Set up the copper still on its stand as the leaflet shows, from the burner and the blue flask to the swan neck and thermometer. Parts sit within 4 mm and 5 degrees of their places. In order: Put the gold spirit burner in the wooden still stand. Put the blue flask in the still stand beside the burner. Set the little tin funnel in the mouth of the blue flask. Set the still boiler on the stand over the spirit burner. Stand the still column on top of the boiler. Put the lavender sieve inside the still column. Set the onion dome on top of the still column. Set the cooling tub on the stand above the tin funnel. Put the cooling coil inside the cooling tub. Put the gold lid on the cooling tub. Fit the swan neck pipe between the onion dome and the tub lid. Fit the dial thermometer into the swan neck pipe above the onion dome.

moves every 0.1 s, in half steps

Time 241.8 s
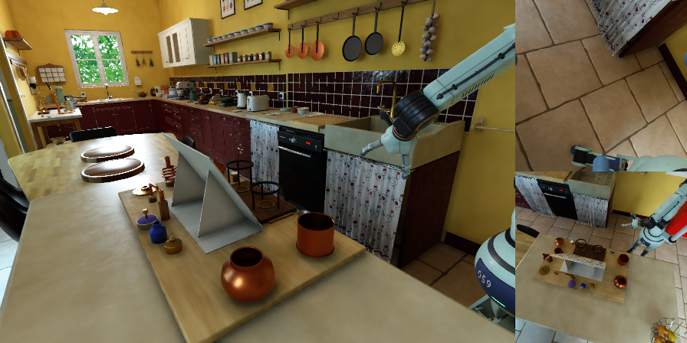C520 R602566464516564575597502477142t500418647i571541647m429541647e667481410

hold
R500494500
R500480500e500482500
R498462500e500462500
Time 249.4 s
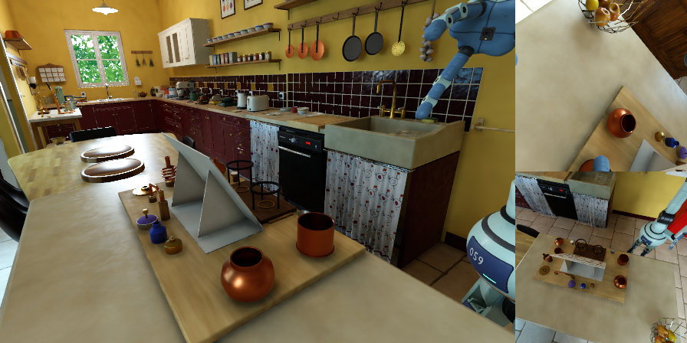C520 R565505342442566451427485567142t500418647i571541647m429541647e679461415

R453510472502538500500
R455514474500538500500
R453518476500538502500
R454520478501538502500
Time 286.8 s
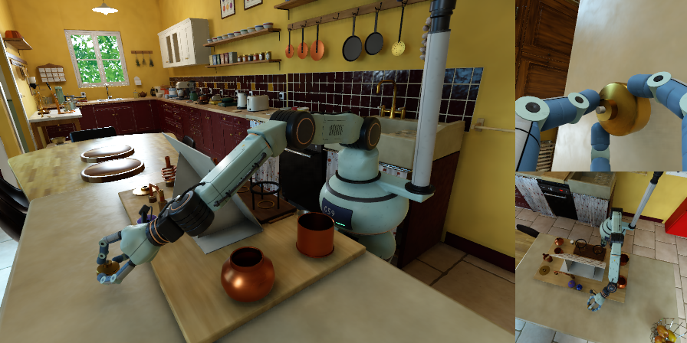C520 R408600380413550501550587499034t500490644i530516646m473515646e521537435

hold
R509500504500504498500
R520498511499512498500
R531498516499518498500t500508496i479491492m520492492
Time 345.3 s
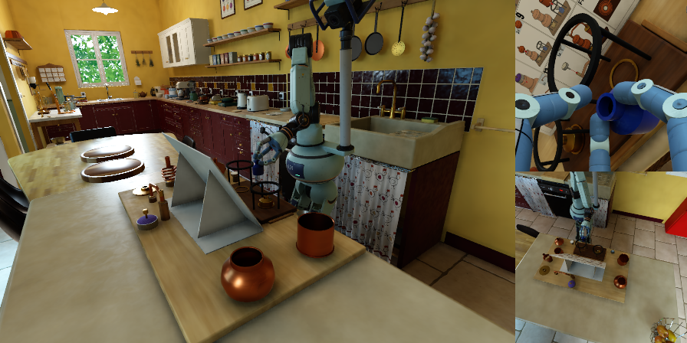C520 R495583514427550453539587531022t500482646i519510646m483508646e547474585

R493500488501500502500
R485502478
R477502476501500502500
R472504479
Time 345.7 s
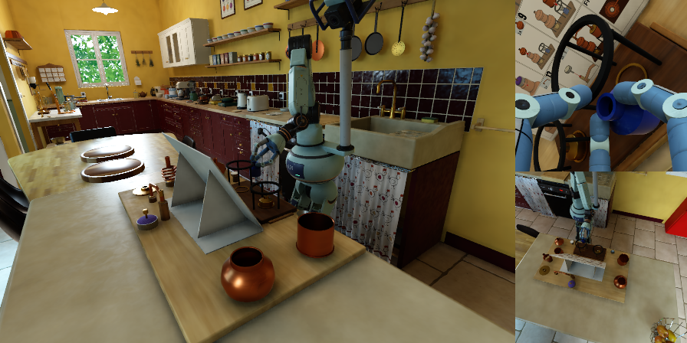C520 R492583510427549453538587532022t500482646i519510646m483508646e546476583

R474508481
R475514483
R475516483
R475518483
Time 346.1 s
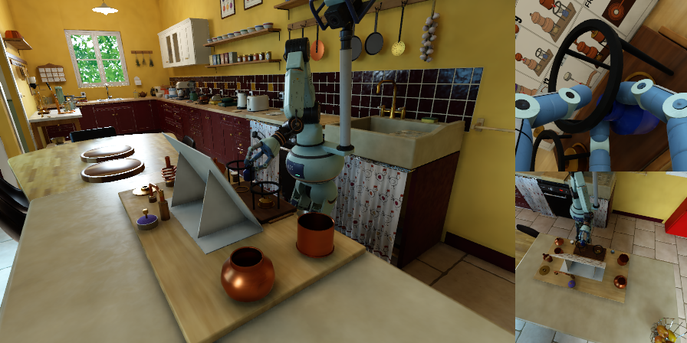C520 R486586506427549453538587532022t500482646i519510646m483508646e542479579

R477518484
R477518484
R477520484
R479520484
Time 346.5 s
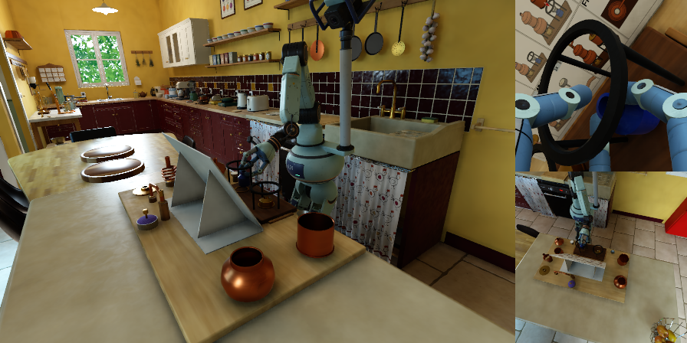C520 R481591502427549453538587532022t500482646i519510646m483508646e539483575

R485518488
R489516493
R495514497
R498512500
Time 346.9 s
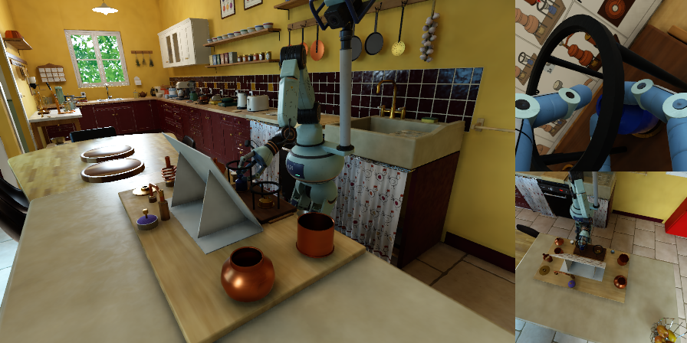C520 R479594501427549453537587532022t500482646i519510646m483508646e537487572

hold
hold
hold
hold
R500500500
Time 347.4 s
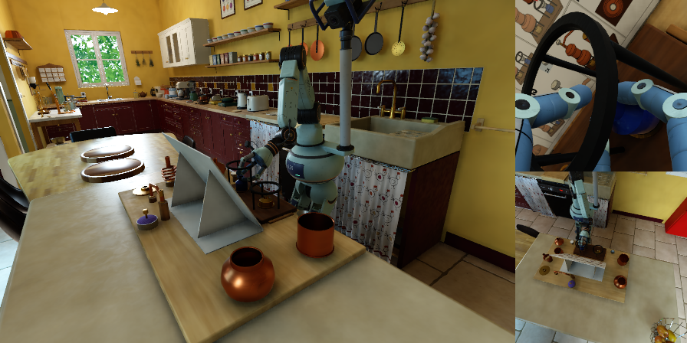C520 R479594501427549453537587532022t500482646i519510646m483508646e537487571

Rt500499500i496499499m503500499
Rt500496501i500501500m500502500
Rt500493501i503503500m496504500
Rt500492501i504503501m494505501
Rt500495500i504503500m494504500
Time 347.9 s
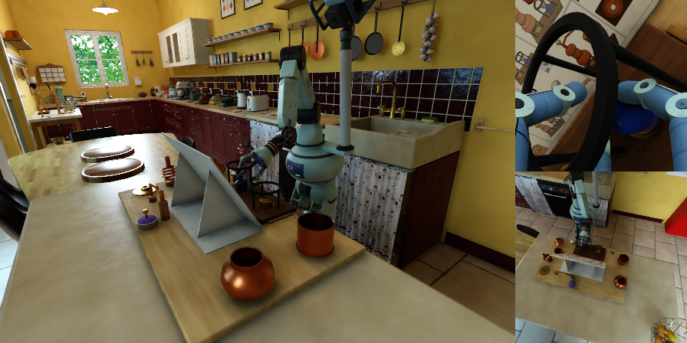C520 R479594501427549453537587532031t500476647i521512646m480511646e537487571

Ri502501500m497502500
hold
hold
Rm498501500
Rm498501501
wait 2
R505486503
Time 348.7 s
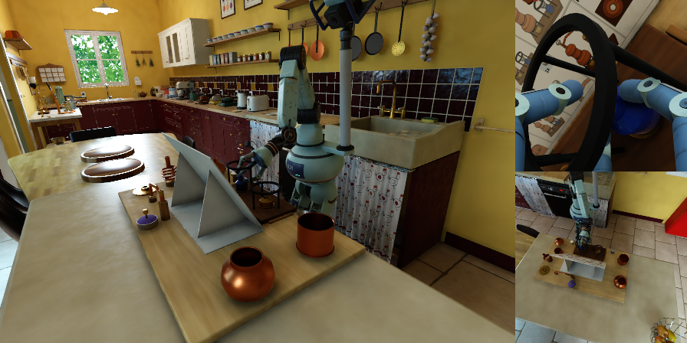C520 R479594501427549453537587532036t500474646i523513646m477514647e537487571

R513474507
R519470513
R523472516m500500499
R526474519
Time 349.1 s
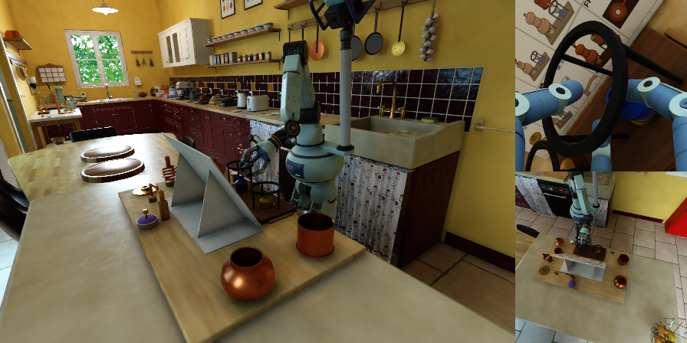C520 R483588504427549453537587532037t500474646i523513646m477514647e540482576

R528478519m501499500
R528484519
R531488522
R537490526
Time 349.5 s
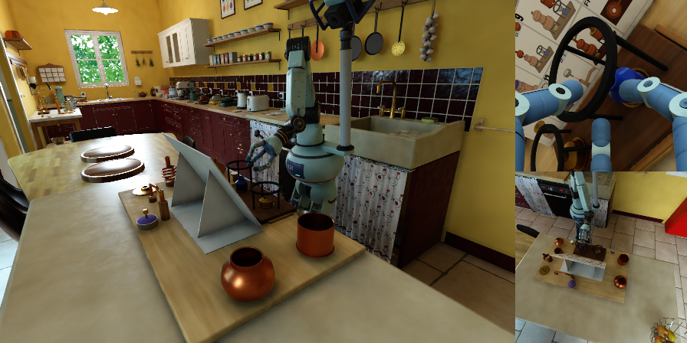C520 R490584509427549453537587532036t500474646i523513646m477513647e544478580

R542492529
R549490535
R553484534t500494500i505503500m494503500
R553482518t500492500i507504500m493504500
